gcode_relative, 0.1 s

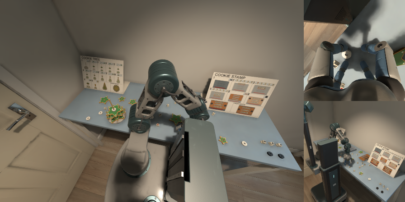R -216 -232 24, 0 0 -100, -1 -100 0, 60, tips 0 -39 158, 39 0 157, 0 39 158, -40 0 157. Base. Head -78 50. Camera -44 87 703, 13 -63 -77, -98 -21 0

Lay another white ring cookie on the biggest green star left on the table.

G91 G1 X0.0 Y0.0 Z-2.6 A0.0 B0.0 C0.0 S50.9
